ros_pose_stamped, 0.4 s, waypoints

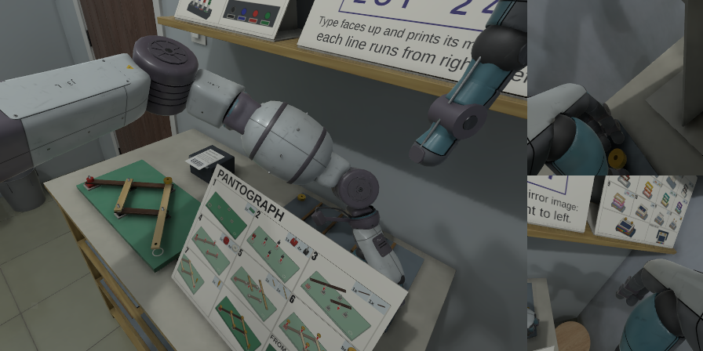R 590 -99 522, 0 -1 -100, 87 -50 0, 119, tips 21 -14 152, 30 130 154, 6 130 155. L 758 24 32, 0 0 -100, -5 100 0, 35, tips 22 -30 153, 34 -85 154, 9 -86 154. Base. Camera 334 -136 609, 48 66 -58, 83 -56 6
right_pose: {position: {x: 0.5902, y: -0.0986, z: 0.5223}, orientation: {x: 0.866, y: 0.500, z: -0.003, w: 0.003}}
right_gripper: {position: 0.1190}
right_thumb: {thumb_x: 0.0213, thumb_y: -0.0136, thumb_z: 0.1519}
right_index: {index_x: 0.0299, index_y: 0.1296, index_z: 0.1536}
right_middle: {middle_x: 0.0058, middle_y: 0.1303, middle_z: 0.1545}
left_pose: {position: {x: 0.7580, y: 0.0242, z: 0.0318}, orientation: {x: -0.027, y: 1.000, z: 0.000, w: 0.000}}
left_gripper: {position: 0.0348}
left_thumb: {thumb_x: 0.0217, thumb_y: -0.0304, thumb_z: 0.1529}
left_index: {index_x: 0.0339, index_y: -0.0852, index_z: 0.1542}
left_middle: {middle_x: 0.0087, middle_y: -0.0861, middle_z: 0.1544}
base: {forward: 0.0000, left: 0.0000, turn_left: 0.000}

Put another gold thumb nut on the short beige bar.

right_pose: {position: {x: 0.5903, y: -0.0988, z: 0.5216}, orientation: {x: 0.866, y: 0.500, z: -0.003, w: 0.002}}
right_thumb: {thumb_x: 0.0212, thumb_y: -0.0135, thumb_z: 0.1519}
left_pose: {position: {x: 0.7579, y: 0.0242, z: 0.0291}, orientation: {x: -0.027, y: 1.000, z: 0.001, w: 0.000}}
left_gripper: {position: 0.0313}
left_thumb: {thumb_x: 0.0217, thumb_y: -0.0329, thumb_z: 0.1529}
left_index: {index_x: 0.0340, index_y: -0.0832, index_z: 0.1542}
left_middle: {middle_x: 0.0087, middle_y: -0.0826, middle_z: 0.1544}
base: {forward: 0.0000, left: -0.0001, turn_left: 0.000}
